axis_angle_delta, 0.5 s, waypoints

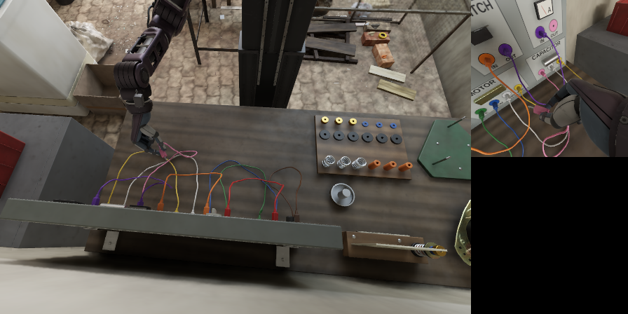R 427 -313 171, 36 64 -68, 57 -73 -38, 0, tips 14 30 104, 14 48 105, 6 38 53, -9 36 47, -18 35 43. Base. Camera 651 -64 739, -36 -6 -93, -9 100 -3

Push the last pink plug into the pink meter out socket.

position: 5.9 -10.4 2.9; rotation: 0.14 0.26 -0.96 25.0; gripper: 0.0; thumb: 0.3 2.0 -0.8; index: 0.4 -2.1 -1.0; ring: 0.0 0.0 0.0; little: 0.1 -0.1 0.1
base: 0.0 0.0 0.0
